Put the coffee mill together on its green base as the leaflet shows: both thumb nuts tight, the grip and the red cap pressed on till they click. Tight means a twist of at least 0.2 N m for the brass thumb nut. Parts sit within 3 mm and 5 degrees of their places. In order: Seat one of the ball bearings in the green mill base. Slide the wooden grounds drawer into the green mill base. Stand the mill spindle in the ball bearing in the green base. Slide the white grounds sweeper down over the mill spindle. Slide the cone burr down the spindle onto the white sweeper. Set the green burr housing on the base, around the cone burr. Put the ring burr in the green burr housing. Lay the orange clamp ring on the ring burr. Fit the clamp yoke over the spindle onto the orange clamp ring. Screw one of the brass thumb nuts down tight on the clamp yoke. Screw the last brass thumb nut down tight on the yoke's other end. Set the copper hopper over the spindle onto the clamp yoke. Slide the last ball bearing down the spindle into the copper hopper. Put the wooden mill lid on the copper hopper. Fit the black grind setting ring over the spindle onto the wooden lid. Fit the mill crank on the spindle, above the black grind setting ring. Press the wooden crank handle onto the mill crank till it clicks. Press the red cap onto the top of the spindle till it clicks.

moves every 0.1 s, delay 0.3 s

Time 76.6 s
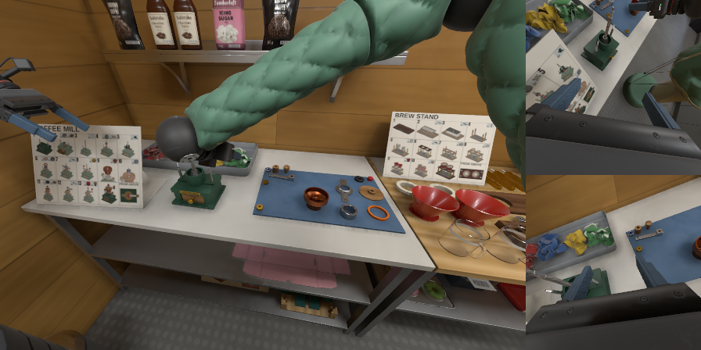C535 R480568371523560577595504469077e580478329 L372544361569572505523484404110e310552244

R554515491497511501500
R554515491497511501500
R554516491497511501500
R554516490497511501500
R554516490497512501500e533510493
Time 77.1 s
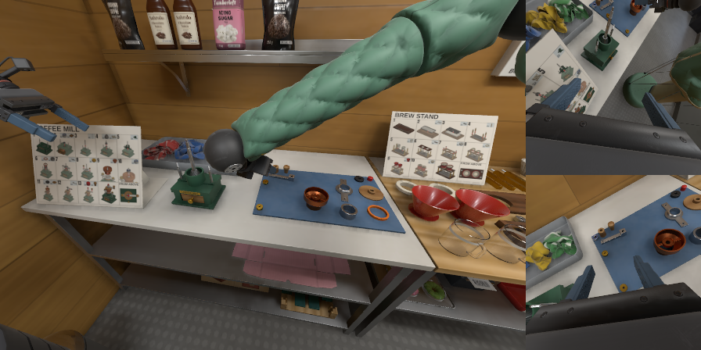C535 R508577368536564567587503450070e600481326 L371544361569572505523484404110e309552244

R554516490497512501500e534510491
R554515490497511501500e536512489
R554515490497511502500e538514487
R553515491497511502500e537514486
R552515491497511501500e535515486
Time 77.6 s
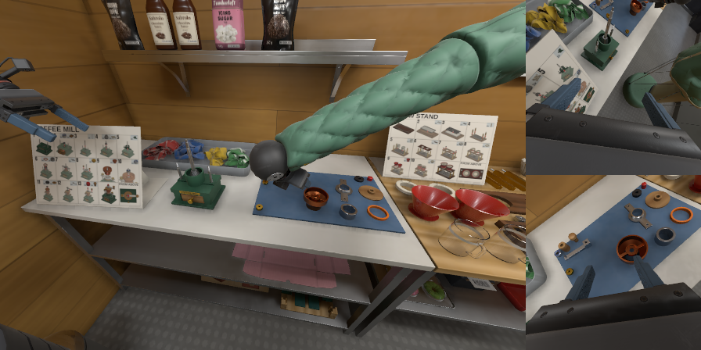C535 R534586364546568556576502435070e620486321 L371544361569572505523484404110e309552244

R553516490498511501500e537516483
R549519491498510502500e534517484
R544521491498509502500
R532519494498507501500
R518514496
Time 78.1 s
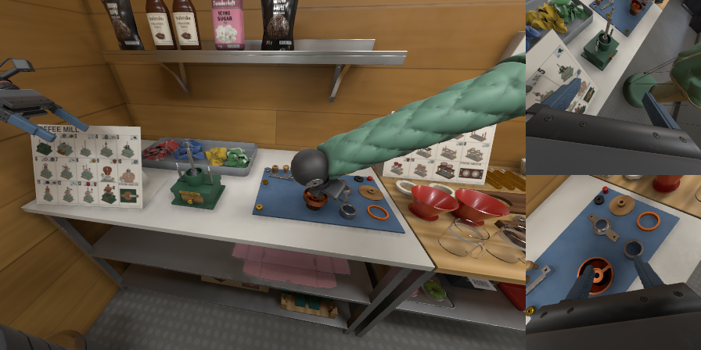C535 R562595360554572543562501421070e642494311 L371544361569572505523484404110e309552244

R508508498500502500500 L500499499
R503503498
hold
hold
R501499499
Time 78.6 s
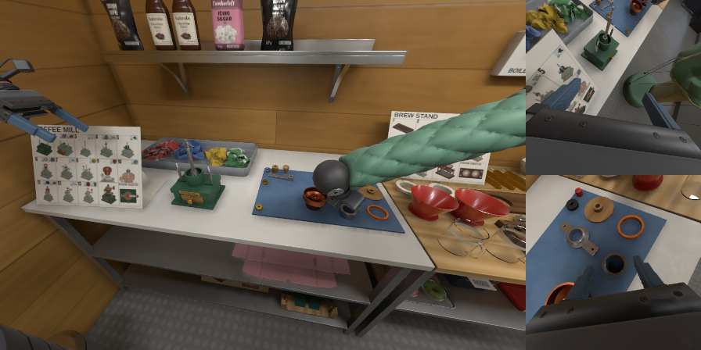C535 R574603358556574537555500416070e648499308 L371545361569572505523484404110e309552244

hold
R501499499
hold
hold
R500500499
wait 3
R503503501
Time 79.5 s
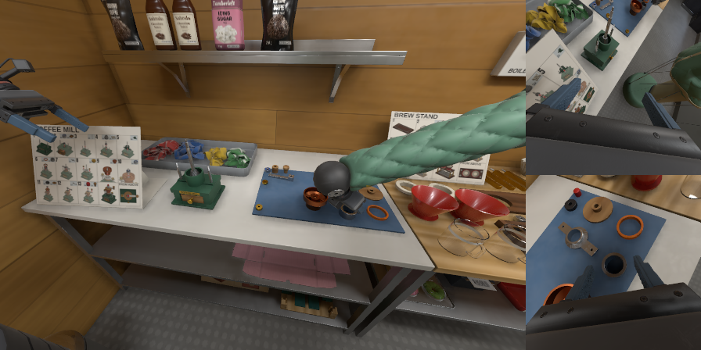C535 R574603358556574537554500416070e648499308 L371544361569572505523484404110e309552244

R505509502
R507515504
R508516505
R507512503
R504506501
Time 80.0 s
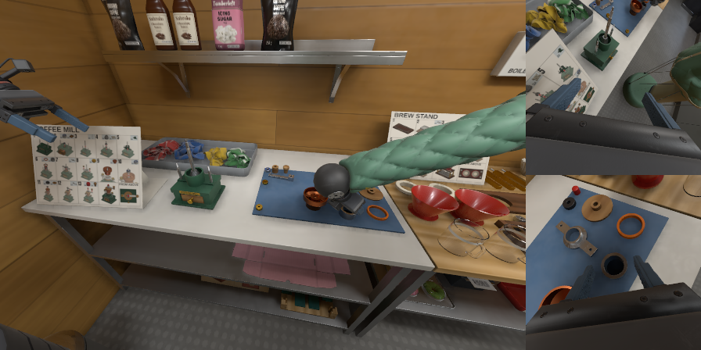C535 R575607360556574537554500416070e649502309 L371544361569572505523484404110e309552244

R502502500
hold
hold
R501499499500499501473
hold
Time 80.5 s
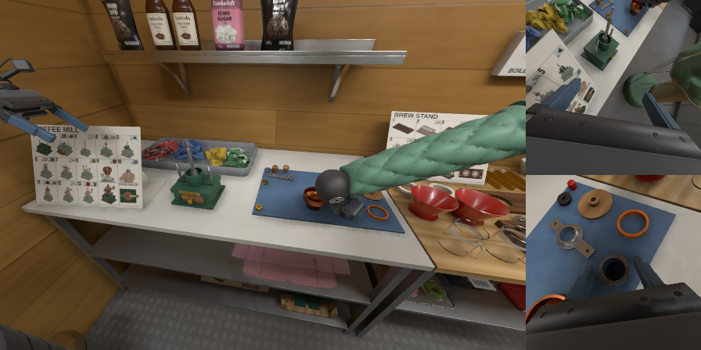C535 R577611361556574537554500416070e649505310 L371545361569572505523484404110e309552244

R501499499500500500500
hold
hold
hold
hold
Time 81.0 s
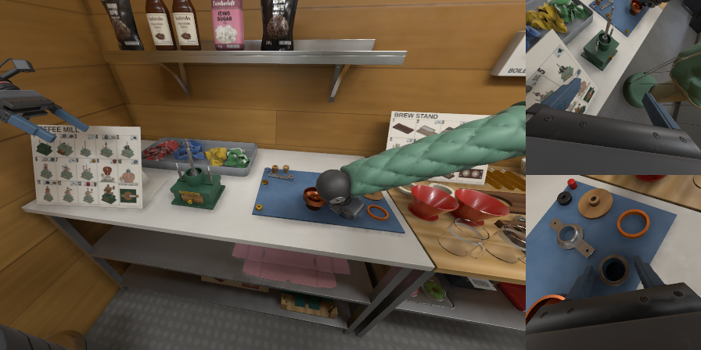C535 R577611361556574537555500416068e650505310 L371545361569572505523484404110e309552244

hold
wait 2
R500492499e496494501
R498483499
R492469501500499500500
R485460502500497500500
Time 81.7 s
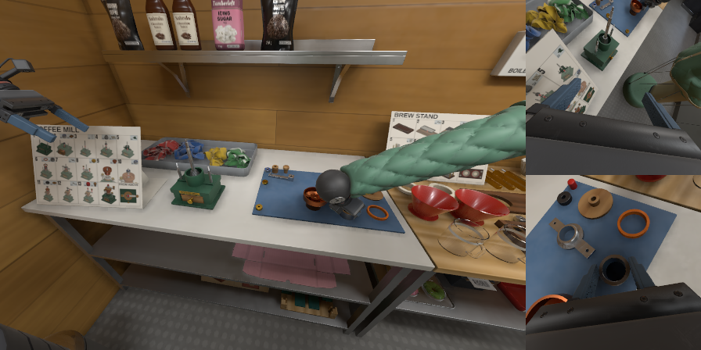C535 R577611361556574537555500416054e650504309 L371545361569572505523484404110e309552244

R475457504500495500500
R465461506500494500500e475477508
R457469508501493500500e466480516
R451475509501492500500e463484521
R448478510500491500500e461487522
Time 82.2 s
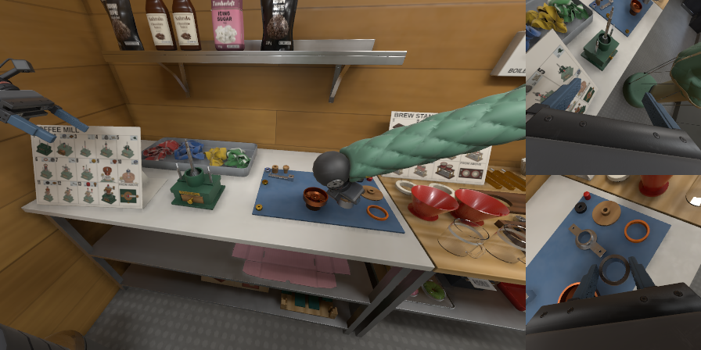C535 R568594362554575539559500419054e644493308 L371545361569572505523484404110e309552244

R449479510500491500500e461489521
R449479509500491500500e462491520
R449478509500491500500e461491519
R449479509501491500500e461492517
R448478509501490501500e460492515
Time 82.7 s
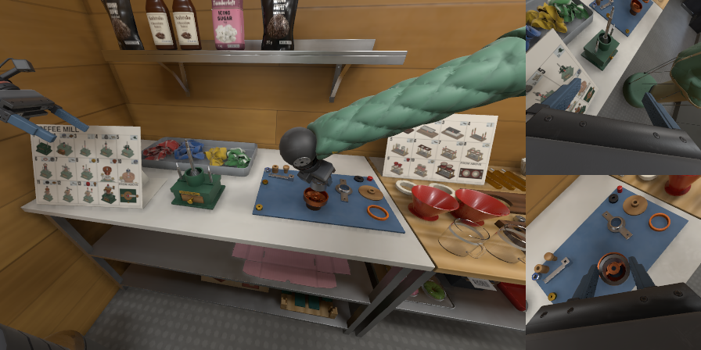C535 R542582367547574547571500429054e625485317 L371544361569572505523484404110e309552244

R447478509500490501500
R448478509500491500500
R449479509501491500500
R449478509501491500500
R449478509500491500500e460496510
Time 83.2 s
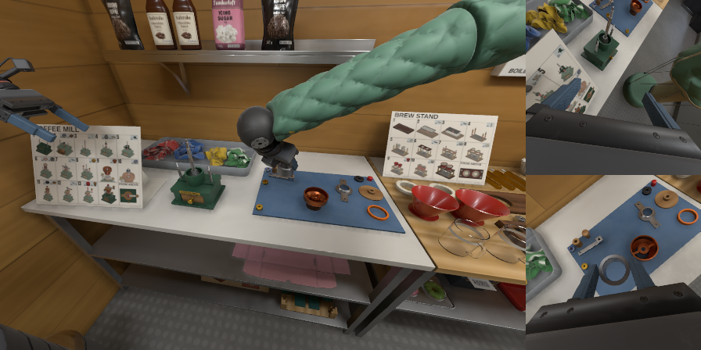C535 R514571372539575554582500442054e605480323 L371544361569572505523484404110e309552244

R448478509500491500500e459496509
R448478509501491501500e460499509
R449478509501491501500e461501509
R448478509501491500500e459502509
R449479509500491500500e459503508
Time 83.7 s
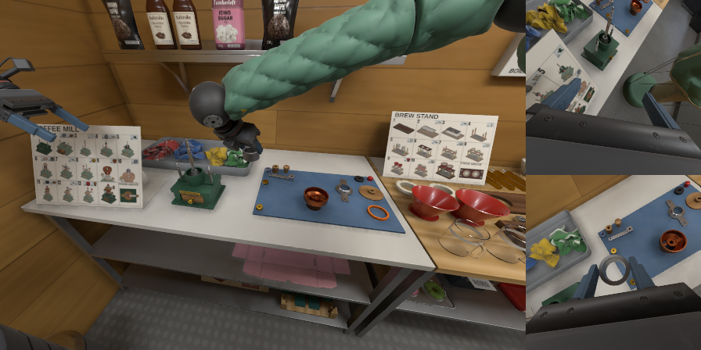C535 R486560377530575560590499456054e586477327 L371544361569572505523484404110e310552244

R448479509500490501500e460504507
R449479509501490501500
R449484508501491500500
R450493508501491500500
R461511506501493500500
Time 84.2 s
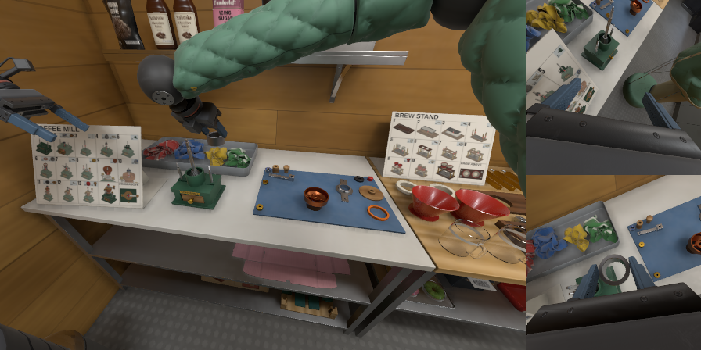C535 R457550382519575564596500472054e567477329 L372545361569572505523484404110e310552244

R474528504500495501500
R488541502
R498548500
R502549498501500500500
R501544498
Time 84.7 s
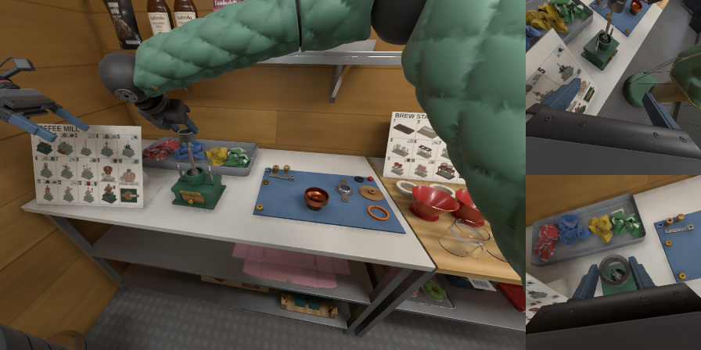C535 R437555386511575566599500484054e553484333 L372545361569572505523484404110e310552244

R501531498
R501516498
R501507498
R501504498
R501502499
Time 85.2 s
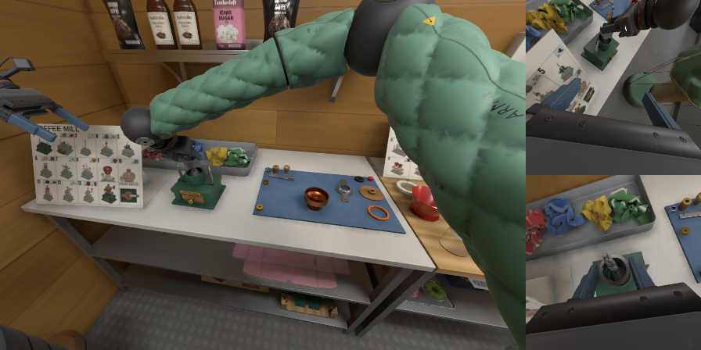C535 R437578386511574566599500484054e550493338 L372545361569572505523484404110e310552244

R501501499
hold
hold
hold
hold
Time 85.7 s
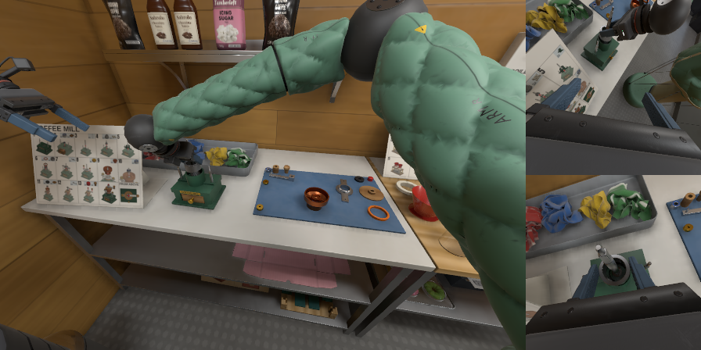C535 R437580386511574566599500484054e549494338 L372545361569572505523484404110e310552244

R501501499
R501504499
R501508498
R501510498
R501510499
R501508499
R501506498
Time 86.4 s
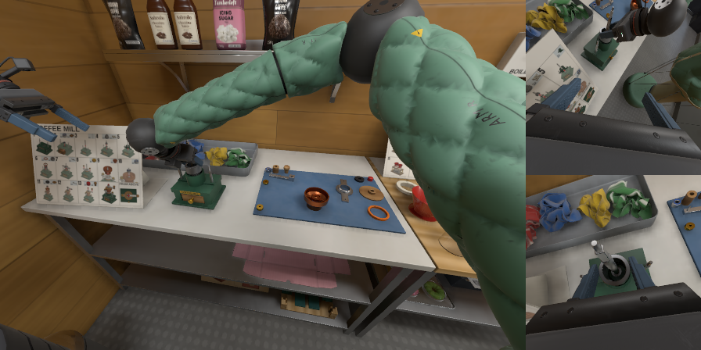C535 R437584386511574566599500484054e548496339 L372545361569572505523484404110e310552244

R501503498
R500500499
hold
R501498499
hold
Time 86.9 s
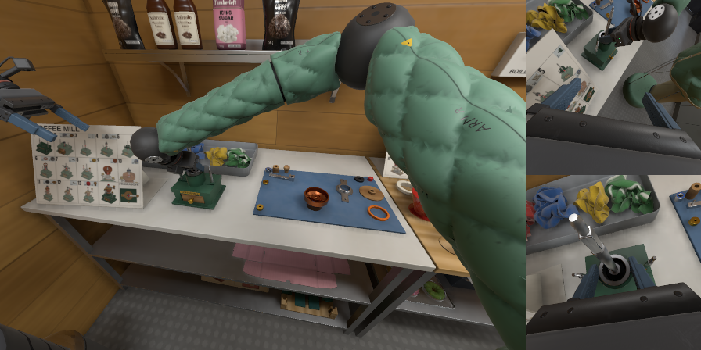C535 R437588386511574566599500484054e548497340 L372545361569572505523484404110e310552244

R501499499500500500514
R501499499500500500513
hold
hold
R500498498
R500494493
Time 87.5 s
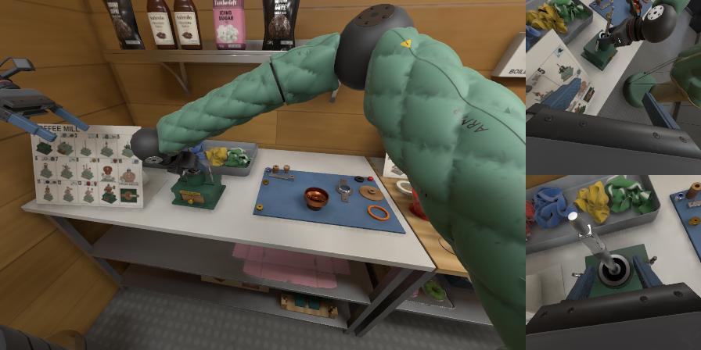C535 R437588386511574566599500484067e548498340 L372545361569572505523484404110e310552244

R499490487
R498482481
R498474477
R502463480
R506455487500501500500
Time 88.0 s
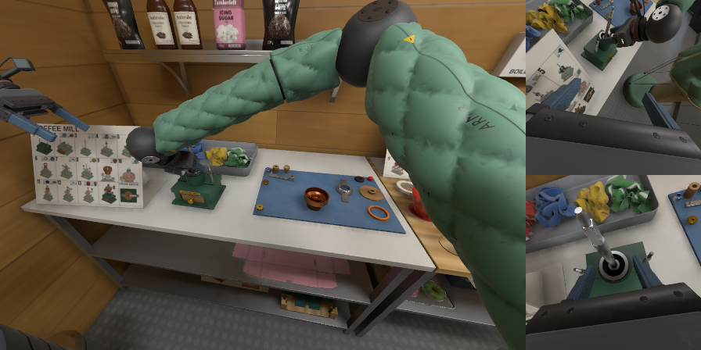C535 R436584381511574566599500484067e548495339 L372545361569572505523484404110e310552244

R511451493500502500500
R516452496500502500500
R528462497500504500500e520482490
R540476496500506500500
R548493494500507500500
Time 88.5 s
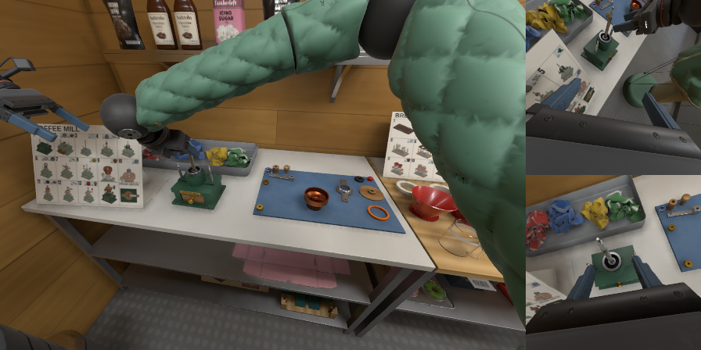C535 R440562375512574566598500482067e555483333 L372545361569572505523484404110e310552244

R553507493500508500500
R554515493500508500500
R554517494500508499500
R554517493500508499500
R555517492500508500500e532504497
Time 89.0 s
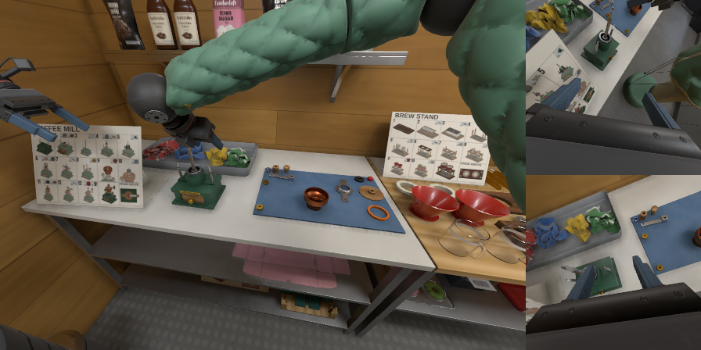C535 R467561373520574564595501469067e574478330 L372544361569572505523484404110e310552244

R554517492499508500500
R554517493499508500517
R554517493500508500500
R553516493500508500500
R554517493500508499500e532508493
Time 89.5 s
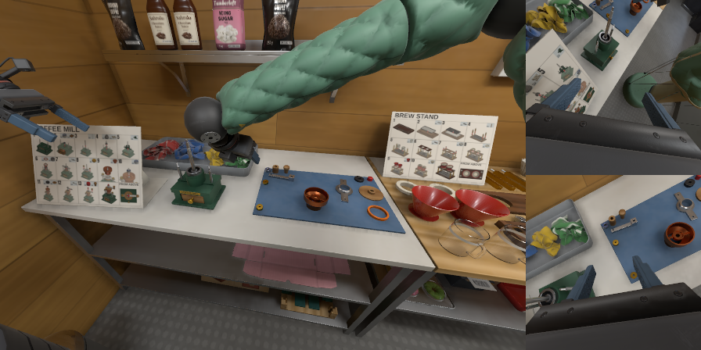C535 R493570371529575560590500457067e594480327 L371544361569572505523484404110e310552244

R553516493500508499500e532507492
R554516493500508500500e534509491
R555517492500508500500e536511490
R553517492500507500500e534512489
R554517493499508500500e535513487
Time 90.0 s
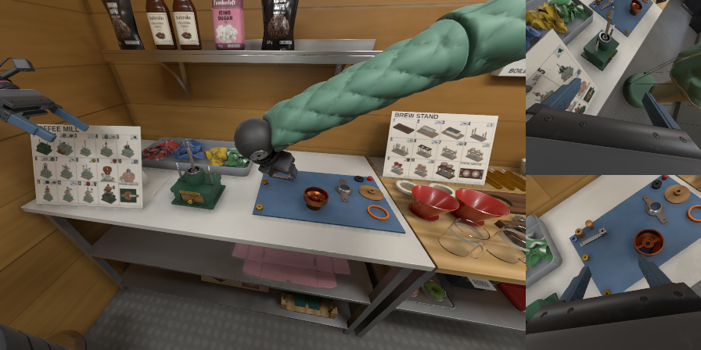C535 R522580368537574556583500444084e615484322 L371545361569572505523484404110e309552244

R553516493500508500500
R554517492500508499500
R553516493500508499500
R553516493500508500500e533515482
R554517493500508500500e534514479
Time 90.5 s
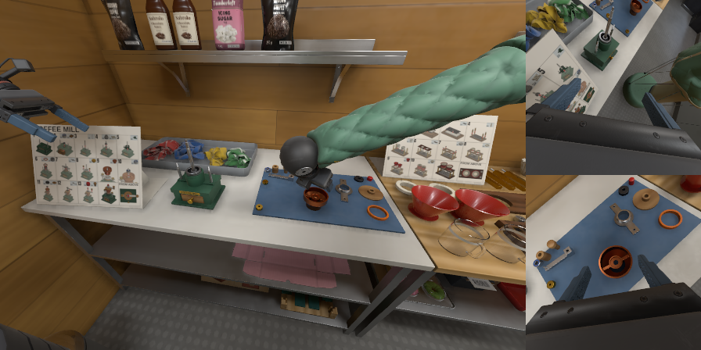C535 R552590365545574549574500432084e635490313 L371544361569572505523484404110e309552244

R553517492500507500500e532515478
R554518492500508500500e533517477
R553518492500508500500e538530477
R553519493500508500500e541539475
R550518493500507500500e533532475
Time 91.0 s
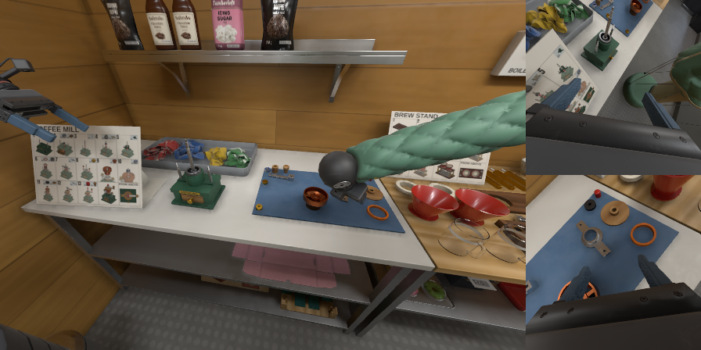C535 R581600362552575542563500423084e655498301 L371544361569572505523484404110e309552244

R538512494500505499500e521520482
R523506496500503499500e515519489
R511503498500502500500e511520495
R506502498e507517498
R503500499e502508501
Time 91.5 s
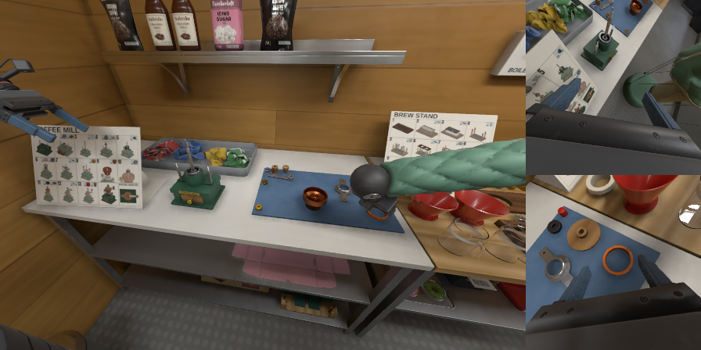C535 R599607360555574537556500417084e671513288 L370544361569572505523484404110e308552244

hold
hold
hold
R503504500
R505509502
R507514503501500500500
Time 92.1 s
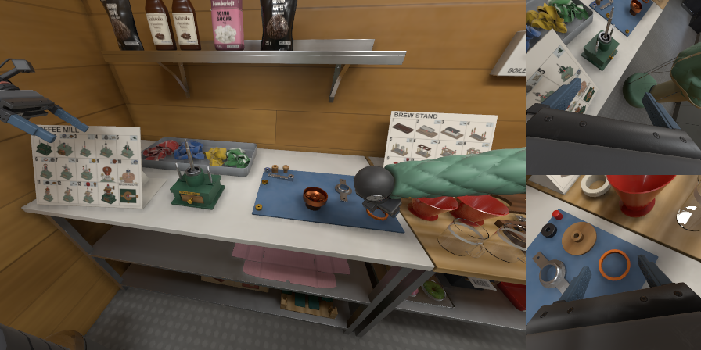C535 R601608360556575537555500417084e674517287 L370544361569572505523484404110e309552244

R508517504
R507514503
R504506501
R502502500
hold
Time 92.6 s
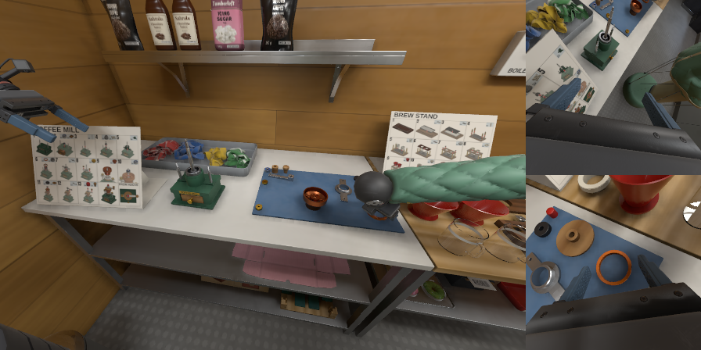C535 R604615362556574537555500417084e675521287 L370544361569572505523484404110e309552244

hold
R501499499500500500472
hold
hold
hold
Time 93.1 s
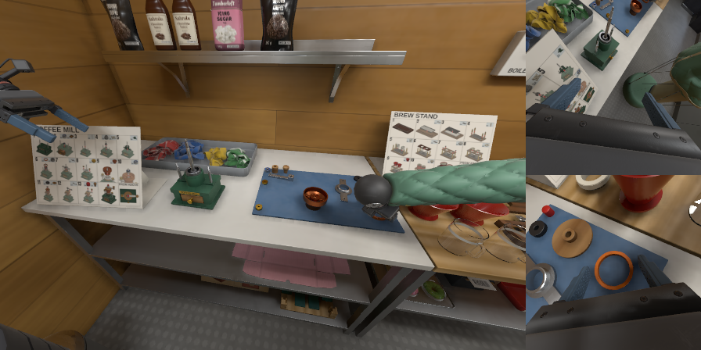C535 R605616362556574537555500417084e675521287 L370544361569572505523484404110e309552244

hold
hold
R499493499
R496486500
R485479501500498500500
R473474503500496500500e482483518
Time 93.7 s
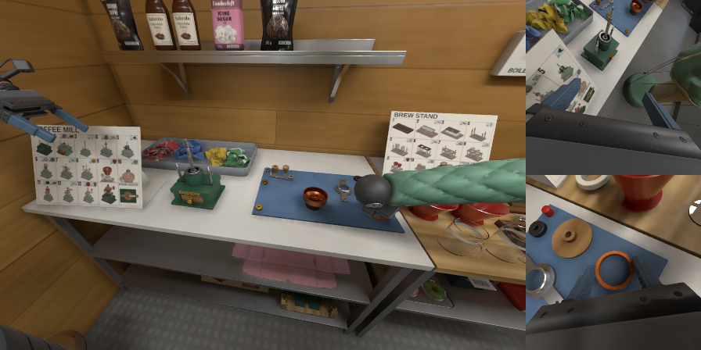C535 R604615362556574537555500417066e675521287 L370544361569572505523484404110e308552244

R461474506500495500500e477480526
R452475508500493500500e470482533
R450477508500493500500e469484533
R450477508500493500500e468482532
R451478507500493500500e466484531
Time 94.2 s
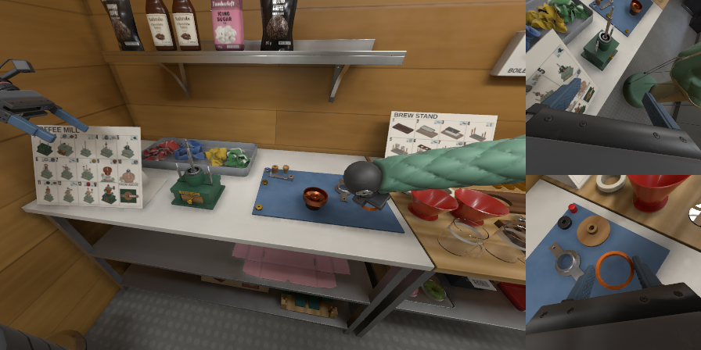C535 R588603365553574541561500421066e666513296 L370545361569572505523484404110e309552244

R449478507501492500500e464485531
R448479507500492501500e463486529
R449479507500493501500
R449479507500493500500
R449479508500492500500
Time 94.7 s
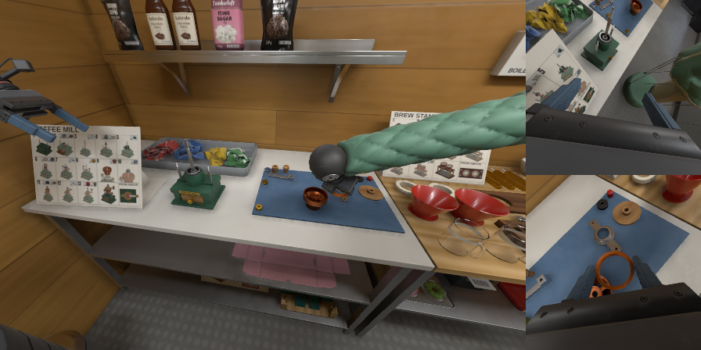C535 R561592369547574548572500430066e648503311 L371544361569572505523484404110e309552244

R449479508500492500500
R449479507501492501500e460488521
R449479507501492501500e458487519
R449479507500493500500
R448478507500493500500
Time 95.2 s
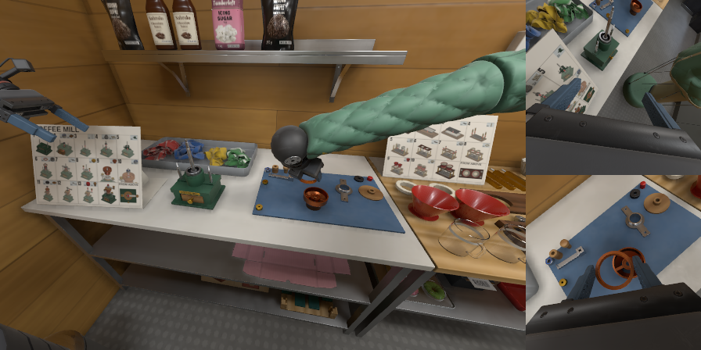C535 R533581373540574554581500441066e628496322 L371545361569572505523484404110e309552244

R449479507500492500500
R449479507501492501500
R449479507501492501500
R448479507500492500500
R449479507500493500500
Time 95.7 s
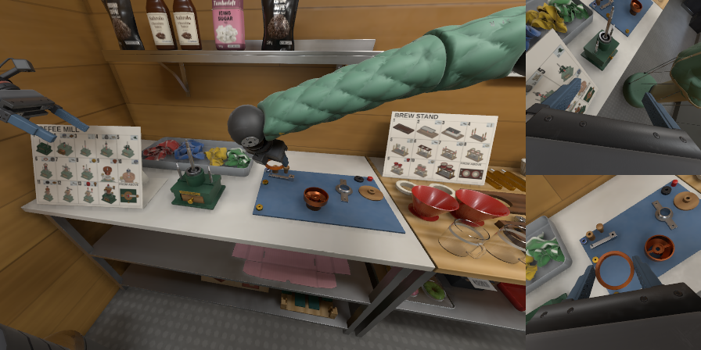C535 R505571376532574559588500452066e607491330 L371545361569572505523484404110e309552244

R449478507501493501500e457495509
R449478507501492501500e457495507
R449478506500492500500
R448479507500492500500
R448479507501492501500
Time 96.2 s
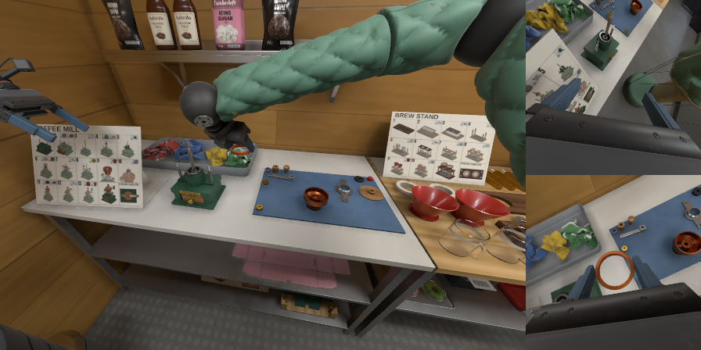C535 R477560380524574563593500464066e586487333 L371545361569572505523484404110e310552244

R448481507501492501500
R450488506501492500500
R451497506500493500500
R460513505500494501500
R474528503501496501500
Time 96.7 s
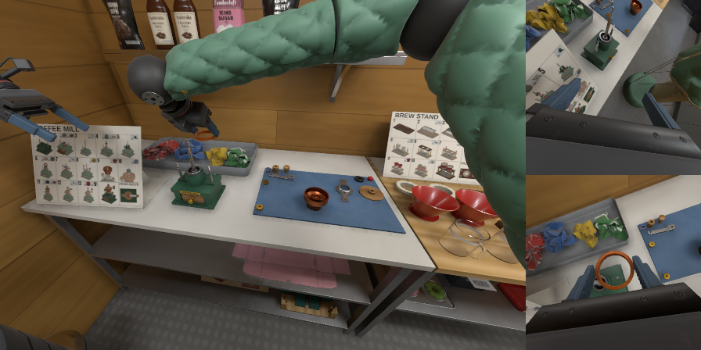C535 R449551384515574565598500478066e565486335 L372545361569572505523484404110e310552244

R488541501
R497547499
R501548499500499500500
R501543499
R501530498
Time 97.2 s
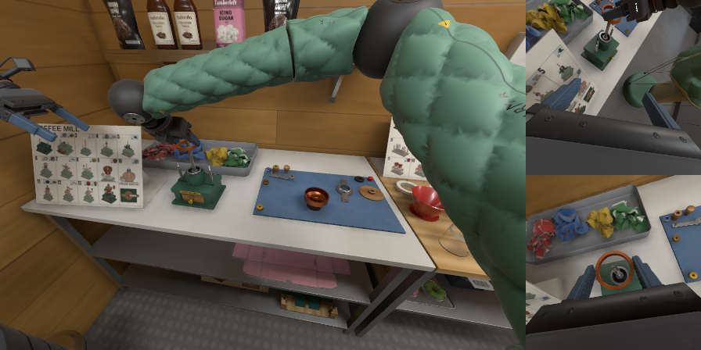C535 R437568386511574566599500484066e554495339 L372544361569572505523484404110e310552244

R501517498
R501508498
R501504498
R501502499
hold
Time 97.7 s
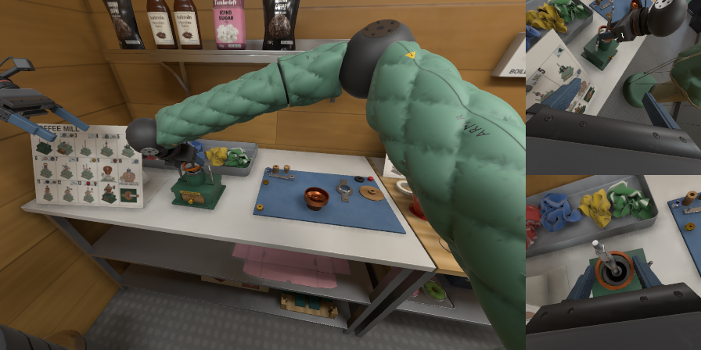C535 R437583386510574566599500484066e551502342 L372544361569572505523484404110e310552244

R500500499
hold
hold
hold
R501500499
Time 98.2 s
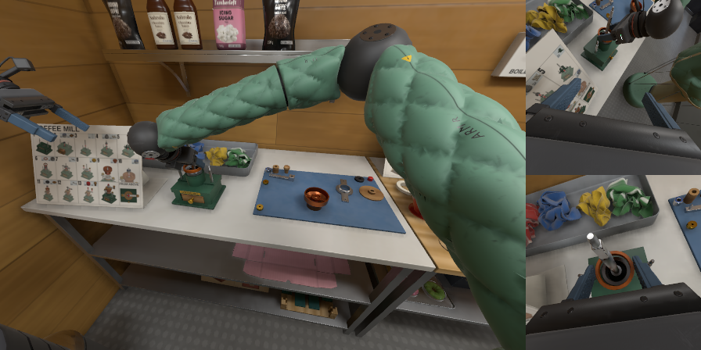C535 R436584386510574566599500484066e551503343 L372544361569572505523484404110e310552244

R501503499
R501506499
R501507498
R501505498
R501504499
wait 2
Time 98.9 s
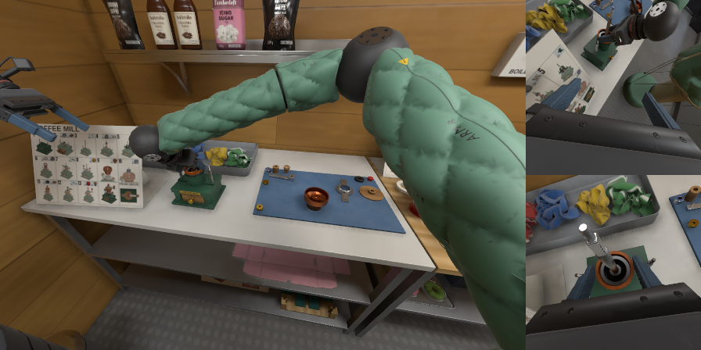C535 R437587386511574566599500484066e551504343 L372544361569572505523484404110e310552244

hold
R501499499500500500514
R501499499500500500511
hold
hold
R500496496
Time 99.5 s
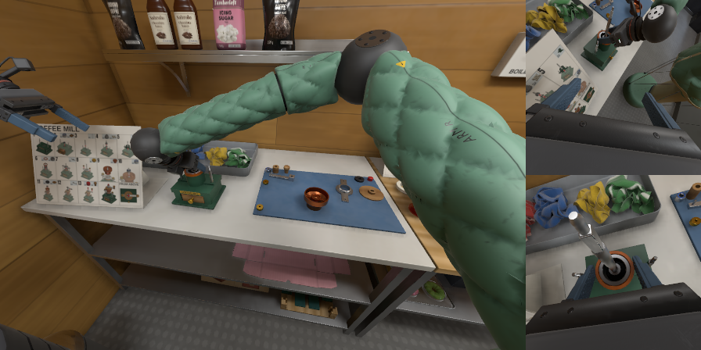C535 R437588386510574566599500484070e551505343 L372544361569572505523484404110e310552244

R499492491
R498486484
R498479477
R501470478500501500500
R506460486500503500500
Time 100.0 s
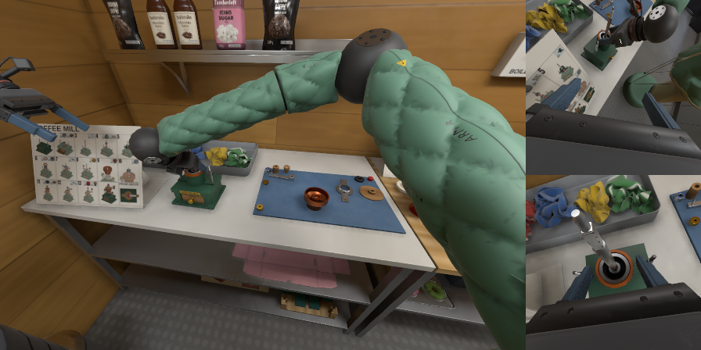C535 R436586383510574566599500484077e550503343 L372544361569572505523484404110e310552244

R512453494500504500500
R514448498500504500500
R519450501500506500500
R526456502500508500500
R536470504500511500500
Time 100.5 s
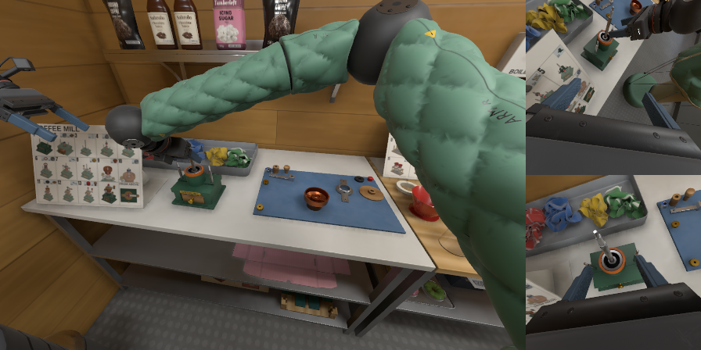C535 R439567377513574566598500481077e555491338 L372544361569572505523484404110e310552244

R545491505500515500500
R552506506500517500500
R555516506500518500500
R553519505500517500500
R554521504500517499500
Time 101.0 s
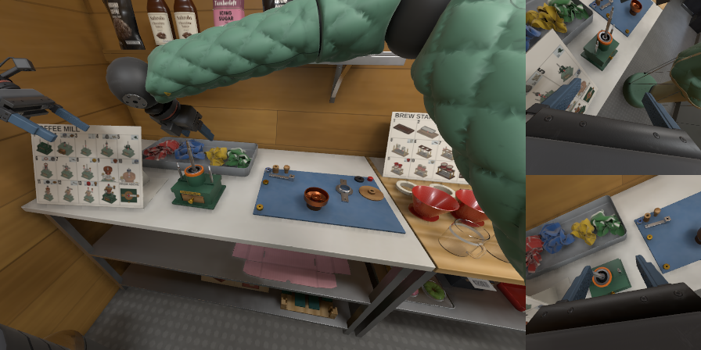C535 R457553379525574562592501461077e568485335 L372544361569572505523484404110e310552244

R554520504500517499500
R553520504500518500500e521509502
R552520504500517500487e518502498
R553520504500517500500e519504498
R552520504500517500500e515499496
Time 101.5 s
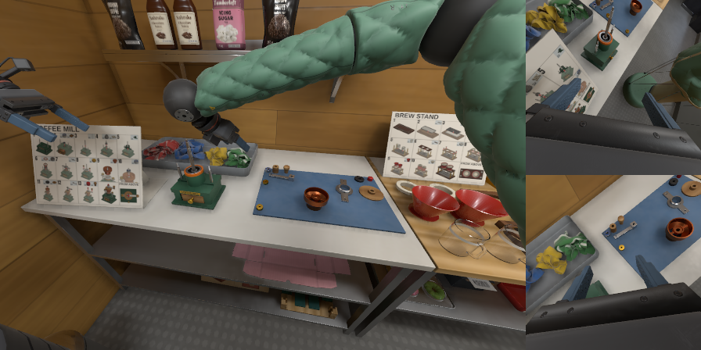C535 R484564383543574551576500435077e583489335 L372544361569572505523484404110e310552244

R552520504500517500500e511494494
R552518504500517500500e514500496
R551519503500517500500
R552521504500518500500
R551520504500517500500
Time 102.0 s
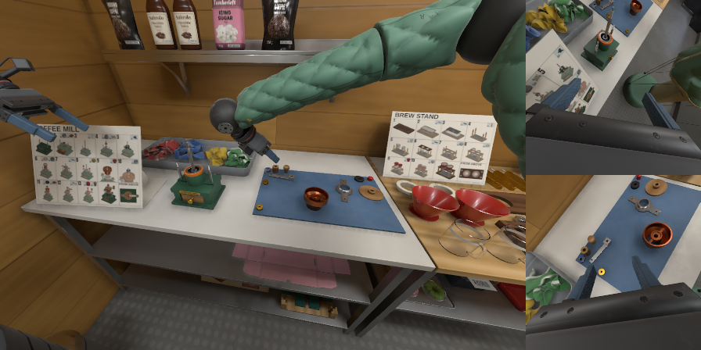C535 R515577386558574533549501413064e594486331 L371544361569572505523484404110e310552244

R552520504500517500500
R551519503500517500500e522517501
R550520503500517500500e521516500
R550520503500517500500
R551520504500517500500
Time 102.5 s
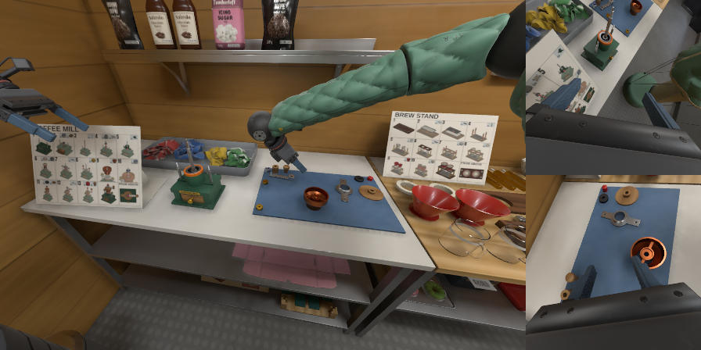C535 R539587389565574515522501402064e609494330 L371544361569572505523484404110e309552243

R550520504500516500500
R550521503500517500500
R550520503500517499500e518519499
R541516503500514500500e513515499
R529511502500509500500
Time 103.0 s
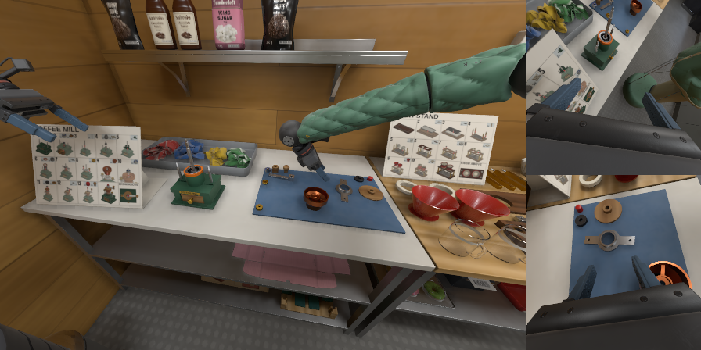C535 R566599392566575494491500400064e624504328 L371544361569572505523484404110e309552243

R516505500500505500500
R508501500501503500500
R504500500
R502499499500500500500
hold
